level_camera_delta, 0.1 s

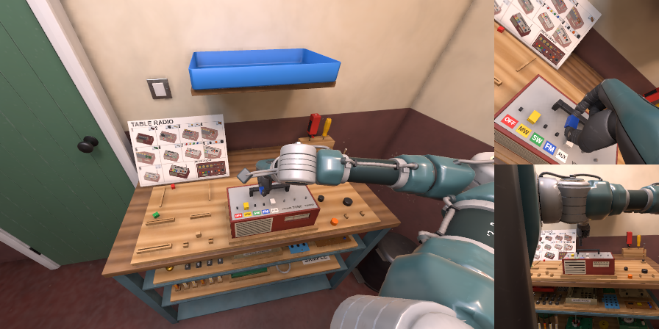R 47 417 383, -5 100 7, -26 -8 96, 7, tips 16 32 124, 16 61 125, 7 45 63, -10 43 56, -22 41 51. Base. Head -31 40. Camera 635, 0 64 77, 100 0 0

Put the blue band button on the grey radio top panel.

R510543501499511499493t501512497i502489496r500500500l500500500 B500500500
